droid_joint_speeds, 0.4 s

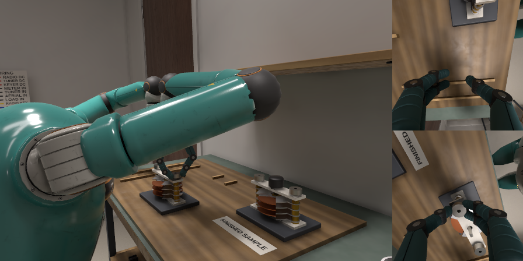R joints 126 52 -69 123 111 -92 -60, 352 -40 118, 0 0 -100, -94 34 0, 18, tips 0 -18 145, 12 17 146, -12 18 147. L joints 109 82 -55 126 -70 100 -116, 399 218 124, 0 1 -100, -99 13 0, 29, tips 0 24 146, 12 -23 147, -12 -22 147. Torso joints 381. Base. Camera 40 -736 346, 47 87 -15, 87 -48 -4

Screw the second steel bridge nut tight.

[0.19, 0.06, -0.23, 0.03, 0.05, 0.17, 2.19, 0.98, 0.000, 0.003, -0.001, 0.000, -0.003, -0.001, 0.000, -0.003, -0.002, -0.01, 0.00, -0.01, 0.00, -0.01, 0.00, 0.00, 0.77, 0.000, 0.000, 0.000, 0.000, 0.000, 0.000, 0.000, 0.000, 0.000, 0.002, 0.000, 0.000, 0.000]
